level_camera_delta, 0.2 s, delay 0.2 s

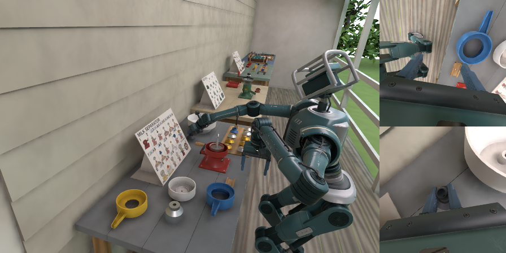R 36 720 1555, -46 70 54, 76 0 65, 22. L 299 576 886, 0 100 1, -95 0 33, 85. Base. Camera 1497, 2 40 92, 100 -4 0

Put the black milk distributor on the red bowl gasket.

R525435448500495500488 L500500500 B500500500
